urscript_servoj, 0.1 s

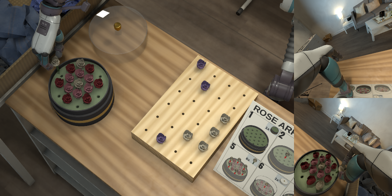R joints 27 81 43 75 78 -82 -10, 579 -883 194, 1 0 -100, 98 -22 1, 15, tips 21 35 153, 23 84 154, 9 56 79. L joints 116 8 -42 89 36 -115 47, 831 -53 295, 0 0 -100, -100 0 0, 119, tips 21 13 152, 30 -130 154, 6 -130 154. Torso joints 283. Camera 1223 -335 1441, -43 -16 -89, -30 95 -3
servoj([0.4674, 1.4072, 0.7446, 1.3134, 1.3543, -1.4350, -0.1789]) # right
rq_move(224) # right
set_thumb([0.021, 0.035, 0.153]) # right
set_index([0.023, 0.084, 0.154]) # right
set_middle([0.009, 0.056, 0.079]) # right
servoj([2.0188, 0.1383, -0.7324, 1.5510, 0.6222, -2.0065, 0.8148]) # left
rq_move(0) # left
set_thumb([0.021, 0.013, 0.152]) # left
set_index([0.030, -0.130, 0.154]) # left
set_middle([0.006, -0.130, 0.154]) # left
set_torso([0.283])

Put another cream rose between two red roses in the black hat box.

servoj([0.4641, 1.3916, 0.7432, 1.3197, 1.3443, -1.4271, -0.1821]) # right
rq_move(255) # right
set_thumb([0.022, 0.044, 0.151]) # right
set_index([0.024, 0.075, 0.153]) # right
set_middle([0.009, 0.055, 0.080]) # right
servoj([2.0190, 0.1375, -0.7331, 1.5497, 0.6218, -2.0061, 0.8148]) # left
